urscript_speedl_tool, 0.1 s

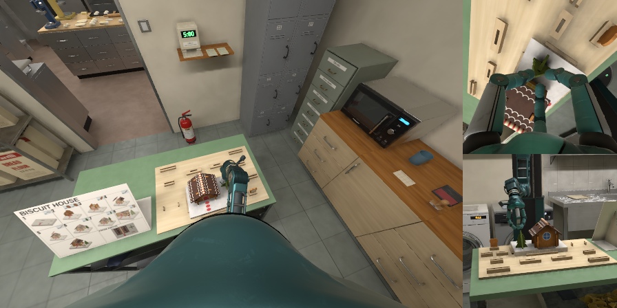R -16 748 391, -10 97 21, 29 23 -93, 22, tips 0 -19 152, 16 9 153, -17 10 152. Base. Camera 900, 0 81 59, 100 0 0

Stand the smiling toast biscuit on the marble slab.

speedl(in_tool([0.203, 0.140, 0.032, -0.33, 0.12, -0.02]), a=5)
rq_move(203)
set_thumb([0.000, 0.000, 0.000])
set_index([0.000, 0.000, 0.000])
set_middle([0.000, 0.000, 0.000])
set_base([0.000, 0.000, 0.00])
